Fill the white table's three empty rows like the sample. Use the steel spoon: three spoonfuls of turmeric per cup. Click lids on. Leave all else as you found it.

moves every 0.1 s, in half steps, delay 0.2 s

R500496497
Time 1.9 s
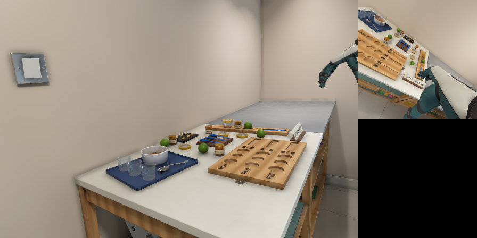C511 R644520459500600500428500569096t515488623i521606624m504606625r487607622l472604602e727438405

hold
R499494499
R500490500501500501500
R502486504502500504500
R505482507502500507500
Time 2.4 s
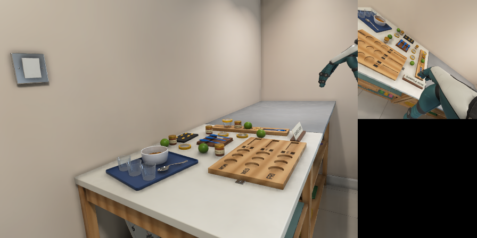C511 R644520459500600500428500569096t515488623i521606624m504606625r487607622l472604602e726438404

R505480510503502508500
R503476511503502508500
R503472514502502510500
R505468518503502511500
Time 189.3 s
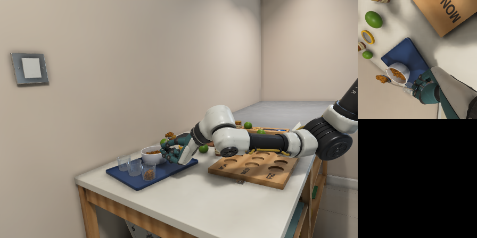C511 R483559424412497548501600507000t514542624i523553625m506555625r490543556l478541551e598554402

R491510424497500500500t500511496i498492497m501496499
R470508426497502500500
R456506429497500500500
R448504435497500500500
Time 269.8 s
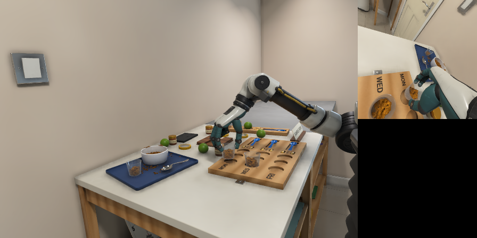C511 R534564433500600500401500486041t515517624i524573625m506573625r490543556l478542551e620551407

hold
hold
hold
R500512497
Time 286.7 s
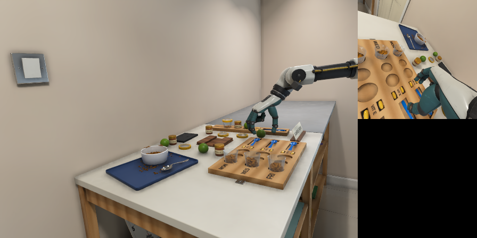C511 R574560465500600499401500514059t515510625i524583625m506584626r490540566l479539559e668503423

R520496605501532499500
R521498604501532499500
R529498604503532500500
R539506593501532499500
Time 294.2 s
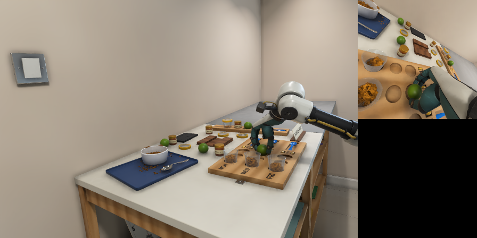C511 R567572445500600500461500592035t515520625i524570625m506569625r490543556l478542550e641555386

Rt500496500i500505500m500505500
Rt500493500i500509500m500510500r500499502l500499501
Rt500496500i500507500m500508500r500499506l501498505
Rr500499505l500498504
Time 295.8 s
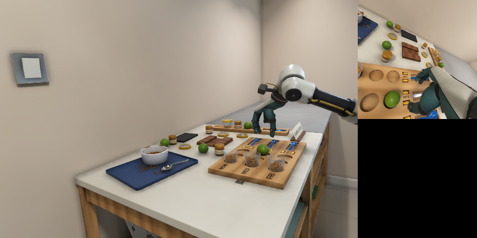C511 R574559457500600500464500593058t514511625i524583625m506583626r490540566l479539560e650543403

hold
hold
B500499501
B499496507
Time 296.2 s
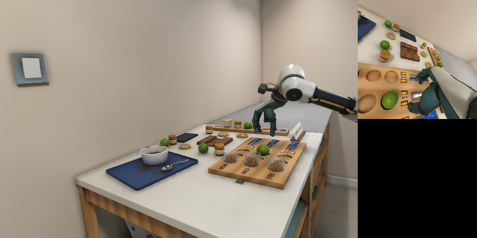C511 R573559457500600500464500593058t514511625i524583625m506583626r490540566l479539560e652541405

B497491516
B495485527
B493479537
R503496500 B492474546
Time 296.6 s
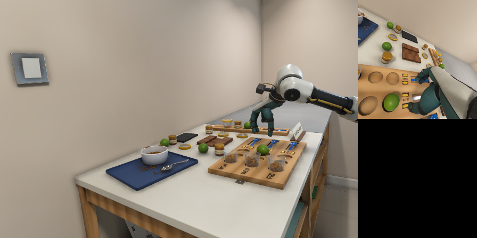C511 R570559457500600500461500592058t514511625i524583625m506583626r490540566l479539560e651541407

B491469554
B491464562
B490461569
B489458574
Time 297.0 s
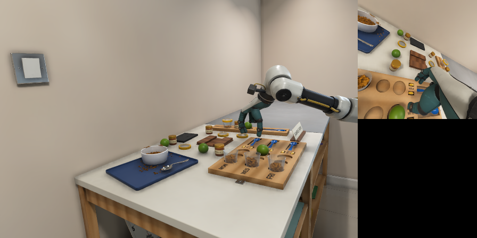C511 R559559458500600500449500586058t514511625i524583625m506583626r490540566l479539560e646541418

B488456578
B488455579
B488455580
B489455579
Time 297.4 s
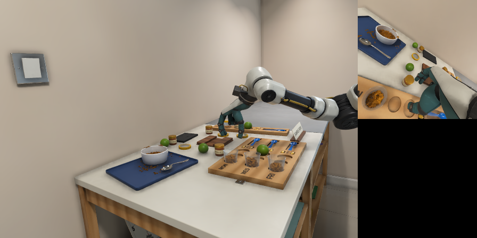C511 R539559455500600500432500573058t514511625i524583625m506583626r490540566l479539560e633541434

B489456578
B489457575
B489460570
B490464564
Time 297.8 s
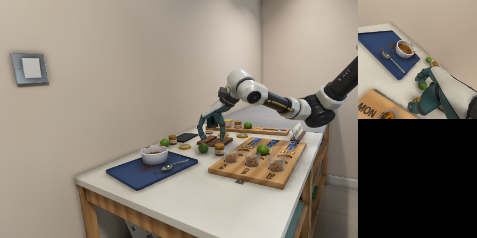C511 R520559447500600500417500556058t514511625i524583625m506583626r490540566l479539560e616541448

B491468557
B492473548
B493478539
B495484529
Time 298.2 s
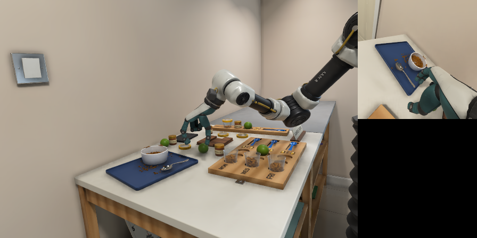C511 R506559439500600500408500540058t514511625i524583625m506583626r490540566l479539560e600541457

B497490519
hold
hold
hold
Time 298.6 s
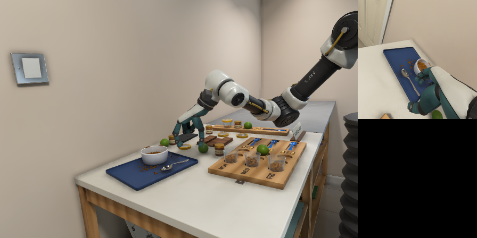C511 R501559434500600500405500533058t514511625i524583625m506583626r490540566l479539560e591541460

B500500501
R499498507
R490498529
R478498556500502500500
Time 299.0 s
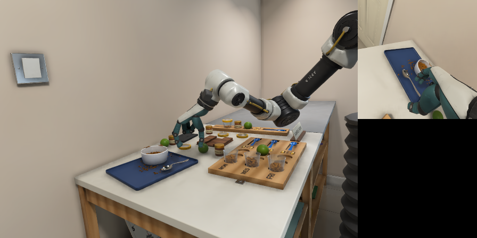C511 R501559433500600500405500532058t514511625i524583625m506583626r490540566l479539560e591541460

R468496582
R461496598500502500500
R457494605500502500500
R456494606500504500500
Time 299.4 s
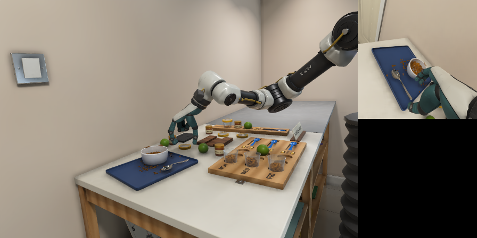C511 R496559447500600500406500533058t514511625i524583625m506583626r490540566l479539560e591530472

R456494606501504501500
R457496605
R456498606501502501500
R456502609501504501500
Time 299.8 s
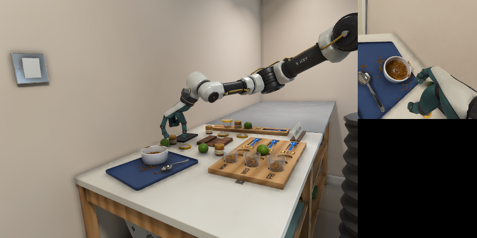C511 R487559469501600500406501535058t514511625i524583625m506583626r490540566l479539560e589512482

R457510608
R461520601501502501500
R472532575501502501500
R481540547
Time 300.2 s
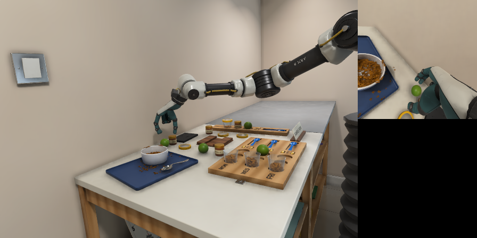C511 R477560492500600500407500537058t514511625i524583625m506583626r490540566l479539560e583515477

R491528522
hold
hold
hold
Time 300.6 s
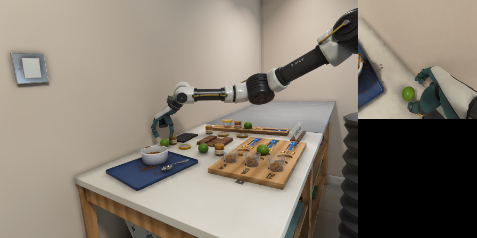C511 R473567501500600500407500538058t514511625i524583625m506583626r490540566l479539560e574519468

hold
hold
R504496498
R506496500
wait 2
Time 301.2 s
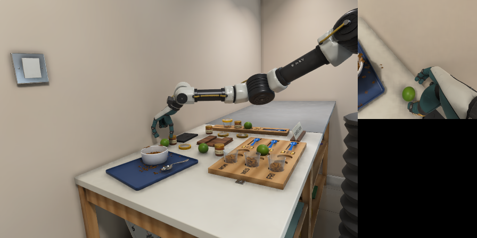C511 R473567501500600500407500538058t514511625i524583625m506583626r490540566l479539560e574520468

hold
hold
R505510494
R508526491499500499500
R508536491
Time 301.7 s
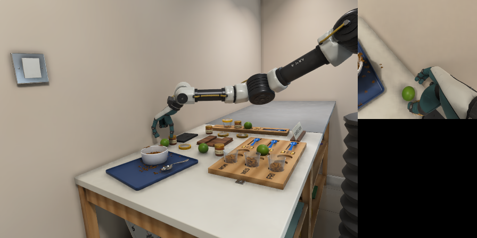C511 R474567501500600500407500538058t514511625i524583625m506583626r490540566l479539560e574520468

R504532496
R503520497
hold
hold
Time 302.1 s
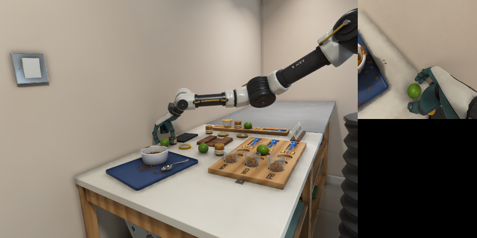C511 R474575500501600499407501538058t514511625i524583625m506583626r490540566l479539560e574522466

Rt501505500i500494500m500494500
Rt501512500i500488500m500488500
Ri500488500m500487500
Rt500511500i500489500m500492500
Rt500500499i500499499m500499499
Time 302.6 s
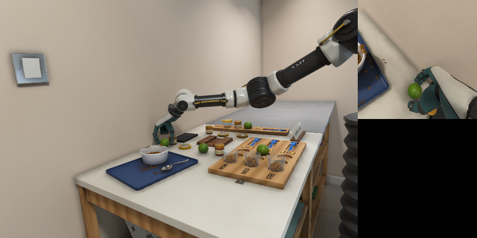C511 R474575500501600500407501538048t515515625i524578626m506578626r490540566l479539560e574522465

Rt500506498i499498499m500498498l500500499
Rt501511497i499496499m500495498r500500497l501500497
Rt501515497i499493499m500493498
R506492497r500500497
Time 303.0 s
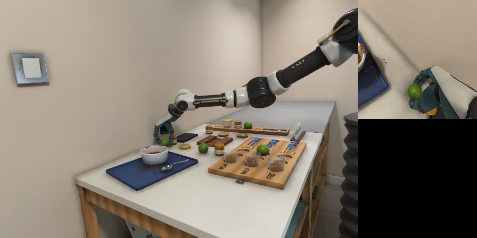C511 R474575500501600500407501538038t515519625i524573625m506572625r490540566l478539560e574522465

R507468493500502500500t501514497i499492498m500493498r500500497l501500497
R508440486500506500500
R516422465501512501500i499493499r500500497
R526422442500520500500r500500497l500500498
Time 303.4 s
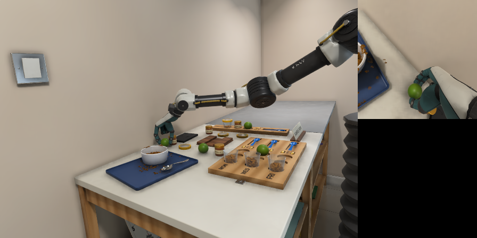C511 R474573500501600499408501538035t515521624i524572625m507571625r490540562l479539556e575522466

R535434418500526500500
R539452408500530500500
R542472399500534500500r500501498l500501498
R540482401499534499500
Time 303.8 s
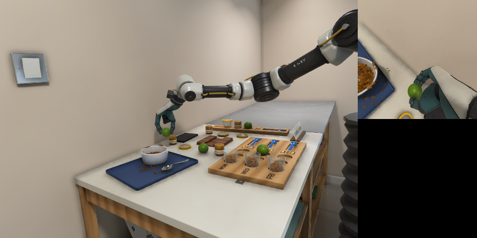C511 R478559489500600500413500550035t515521624i523571625m507571625r490540559l479539553e581518474

R533492411499528499500
R526494434499522499500r499501499l500501499
R516498463
hold
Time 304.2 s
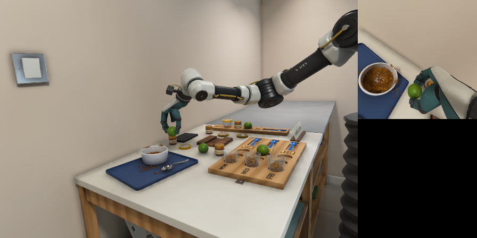C511 R486555470500600500426500567035t515521624i523571625m507571625r490541557l479540552e582526470

R501496499500500500500r500502499l500501500
hold
hold
B499499500
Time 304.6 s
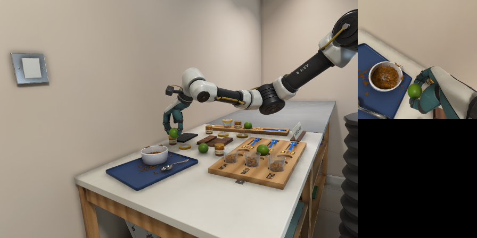C511 R487555466500600500430500571035t515521624i523571625m507571625r490542556l478541551e581530466

B494498501
B485497504
B475495507
B466493509
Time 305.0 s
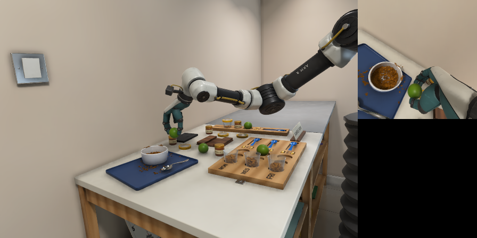C511 R488556466500600500430500571035t515521624i523571625m507571625r490543556l478542551e583530467

B459491510
R506496500 B452489512
B445487515
B440486517
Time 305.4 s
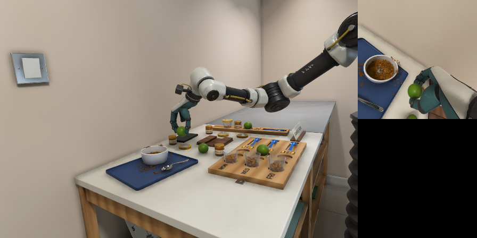C511 R496555470500600500428500569035t515521624i523571625m507571625r490543556l478542551e591529473

B437486517
B436486517
B435485517
B436485517
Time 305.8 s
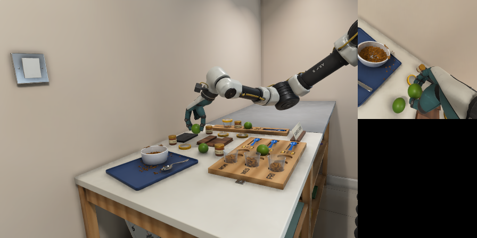C511 R512555478500600500425500566035t515521624i523571625m507571625r490543556l478542551e606529485

B439486516
B442487515
B447488514
B454489513
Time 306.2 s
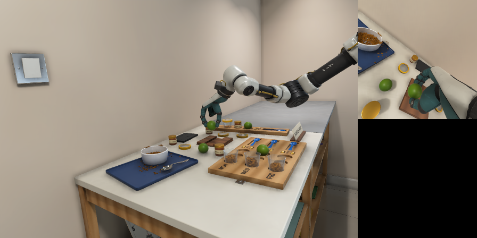C511 R529555487500600500422500562035t515521624i523571625m507571625r490543556l478542551e622530498

B460491511
B469493508
B479495505
B488497503
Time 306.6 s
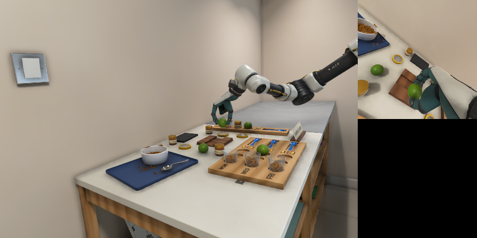C511 R542555495500600500419500559035t515521624i523571625m507571625r490543556l478542551e634530509

hold
hold
hold
hold
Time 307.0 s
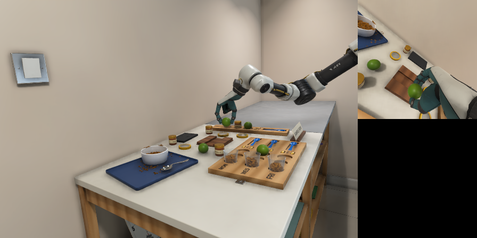C511 R546555498500600500419500559035t515521624i523571625m507571625r490543556l478542551e638530513

hold
hold
hold
hold
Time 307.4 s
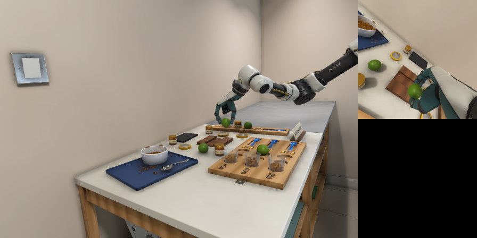C511 R545555497500600500419500559035t515521624i523571625m507571625r490543556l478542551e638530513

hold
R515496475500492500500
R531496452500484500500
R545496428500476500500
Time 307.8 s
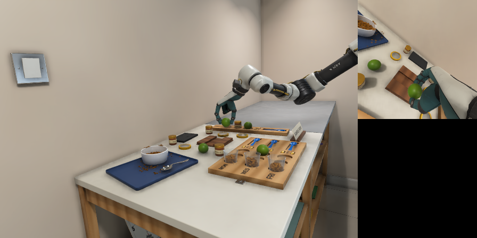C511 R545555497500600500419500558035t515521624i523571625m507571625r490543556l478542551e638530513

R553496413500470500500
R557498403500468500500i500493498m499494499
R557498403500468500500
R555498406500468500500
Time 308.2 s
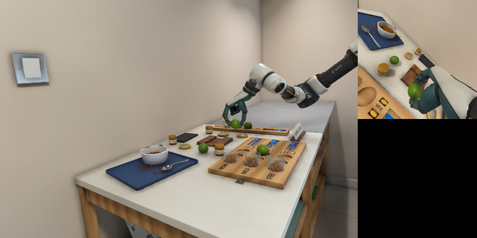C511 R554555482500600500410500543035t515521624i523571625m507571625r490543556l478542551e641534512

R556498407500468500500
R556498405499468499500
R556500405499468499500
R555504406500468500500
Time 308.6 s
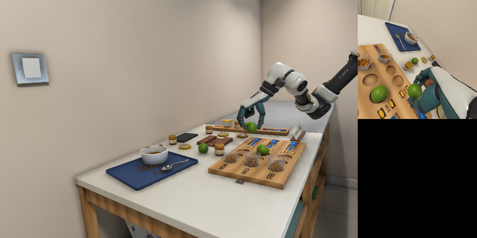C511 R565556463499600500402499522035t515521624i524571625m506570625r490543556l478542551e647546500

R556514407501468499500
R553526410500468500500
R548540419500472500500
R535548445500480500500
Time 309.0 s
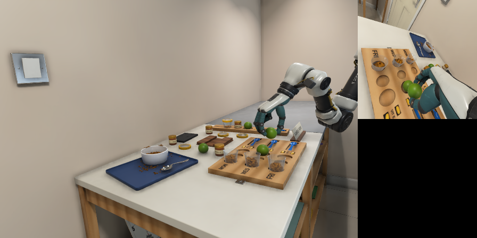C511 R576558444500600500400500499035t515521624i524571625m506570625r490543556l478542551e655556478

R520548470500490500500
R510532490
hold
hold
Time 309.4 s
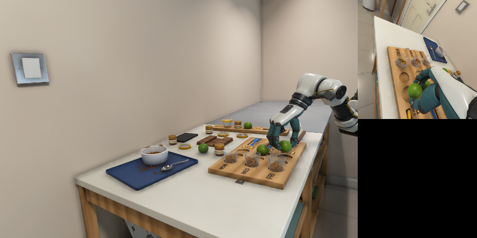C511 R582568434500600500401500487035t515521624i524571625m506570625r490543556l478542551e667561465

R503496497
hold
R501496499500498500500
R501504499
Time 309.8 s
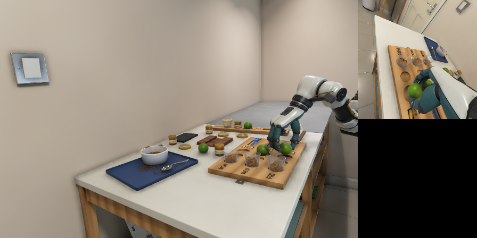C511 R582568434500600500401500487035t515521624i524571625m506570625r490543556l478542551e668561465

R501518501
R503526500
hold
hold
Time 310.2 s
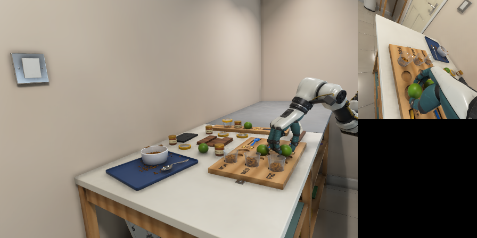C511 R582571434500600500401500486035t515521624i524571625m506570625r490543556l478542551e669561465

hold
hold
hold
R500498500
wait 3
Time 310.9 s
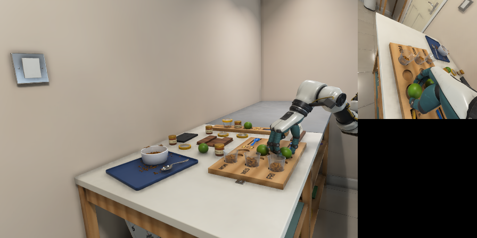C511 R582572434500600500401500486035t515521624i524571625m506570625r490543556l478542551e670562466

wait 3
Rt501509499i499495499m500496499
Rt500502500i500499500m500499500
Rt500499500i500502500m500502500
Rt500497500i500504500m500504500
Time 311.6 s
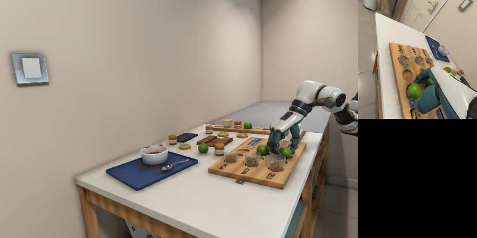C511 R582572434500600500401500486036t515520624i524571625m506570625r490543556l478542551e670562466

Rt500494500i500507500m500509500r500499501l500500501
Rt500493500i500507500m500508500r500498504l500498504
Rt500496500i500504500r500499503l500499503
Rt500499500m500501500r500499506l501498505
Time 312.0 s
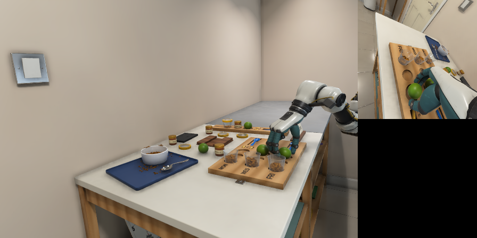C511 R582572434500600500401500486046t515516624i524577625m506577625r490543556l478542551e670562466

R501490499l501500503
R501468499l500500503
R496448507500502500500i500501501m500501500r500500502l500500502
R481446535500506500500r500500502
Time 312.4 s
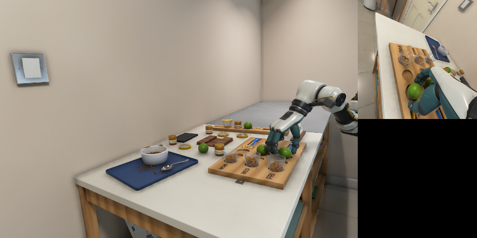C511 R582571434500600500401500486051t515514624i524579625m506580625r490541563l478540557e670562466

R464456565500508500500r500500502
R451474588500510500500l501500501
R447488595500512500500r500499501
R447494595500512500500r500499501
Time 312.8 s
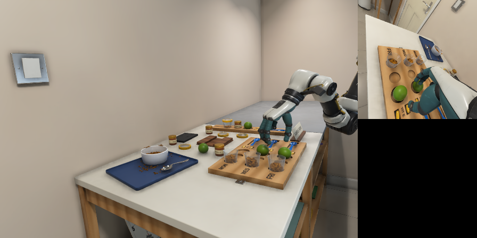C511 R576562443500600500400500490052t515514624i524580626m506581625r490541565l478540558e661559475

R447494595500512500500l500499501
R446494597499512501500
R446496597499512501500
R446496597501512501500
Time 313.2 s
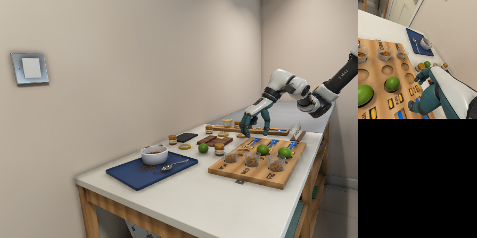C511 R565562463501600500400501499052t515514624i524580626m506581625r490540566l479539559e651545505

R445496594501512501500
R444494595501514501500
R444494595500512500500
R445496594500512500500
